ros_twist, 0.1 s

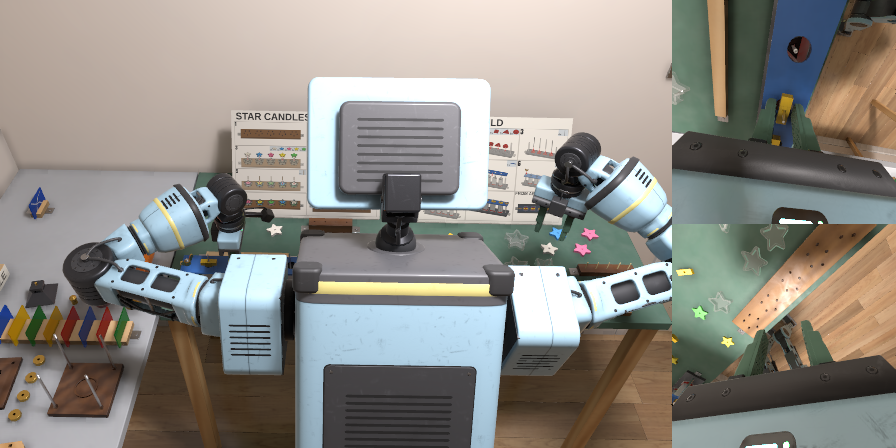R 350 -375 251, 0 0 -100, -51 -86 0, 44. L 363 342 122, 0 0 -100, -100 0 0, 21. Base. Camera -614 109 1164, 73 0 -68, 1 -100 1

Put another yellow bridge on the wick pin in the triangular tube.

right_twist: {linear: {x: 0.000, y: 0.000, z: 0.000}, angular: {x: 0.00, y: 0.00, z: 0.00}}
right_gripper: {position: 0.044}
left_twist: {linear: {x: 0.000, y: 0.000, z: 0.120}, angular: {x: 0.00, y: 0.00, z: 0.00}}
left_gripper: {position: 0.021}
cmd_vel: {linear: {x: 0.000, y: 0.000}, angular: {z: 0.00}}
